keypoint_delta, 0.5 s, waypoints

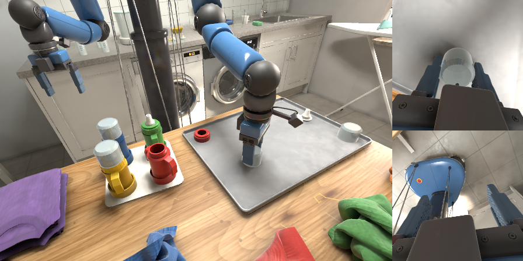R -458 241 610, 0 100 0, -100 0 -7, 94. L 133 389 411, 0 100 0, 56 0 83, 52. Base. Camera 423, -4 58 81, 100 7 0

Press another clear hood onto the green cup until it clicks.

R500500500 L474443496493499500507499501 B500500500
